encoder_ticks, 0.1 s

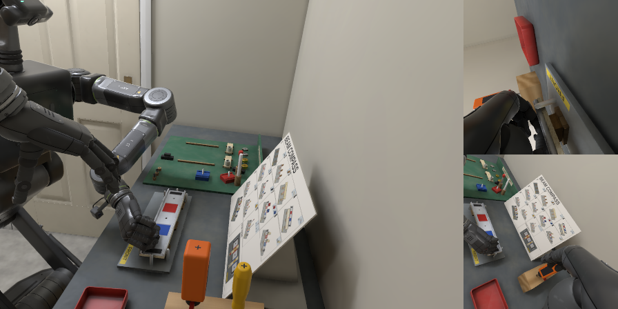R joints 110 55 -70 70 108 -93 -28, 520 -343 327, 0 0 -100, 63 78 0, 96, tips 15 -12 123, 21 106 124, 4 106 125, -13 107 122, -28 104 102. L joints 93 2 -115 96 11 -66 36, 543 -107 44, 84 28 -47, -32 95 0, 0, tips 18 -38 106, 19 -51 108, 7 -43 67, -10 -42 60, -21 -41 54. Torso joints 269. Base. Camera 846 -651 593, -23 87 -43, 94 31 11
3300,2674,1254,2844,3274,988,1730,96,15,-12,123,21,106,124,4,106,125,-13,107,122,-28,104,102,3109,2071,741,3144,2174,1294,2457,0,18,-38,106,19,-51,108,7,-43,67,-10,-42,60,-21,-41,54,269,0,0,2048

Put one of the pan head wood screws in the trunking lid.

3300,2673,1254,2844,3274,988,1730,96,15,-12,123,21,106,124,4,106,125,-13,107,122,-28,104,102,3107,2070,740,3143,2173,1294,2458,0,18,-40,104,19,-49,107,7,-44,67,-10,-42,60,-21,-41,55,269,0,0,2048
